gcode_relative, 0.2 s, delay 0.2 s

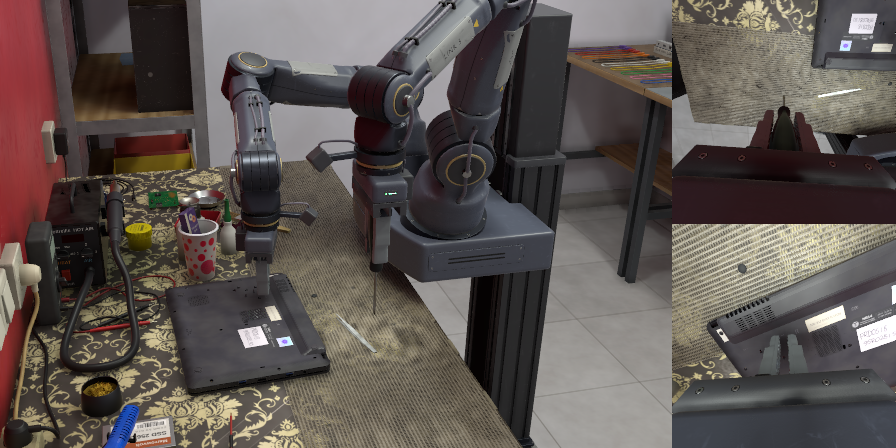R 411 167 46, 0 0 -100, 24 97 0, 10. L 291 473 253, 0 0 -100, 0 -100 0, 26. Base. Camera 588 1452 747, -22 -89 -41, -97 23 1

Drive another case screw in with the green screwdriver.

T1 G91 G1 X4.7 Y-0.4 Z-2.9 A-0.2 B-0.4 C-0.7 S9.9
T2 G91 G1 X0.0 Y0.0 Z0.0 A0.0 B0.0 C0.0 S0.0
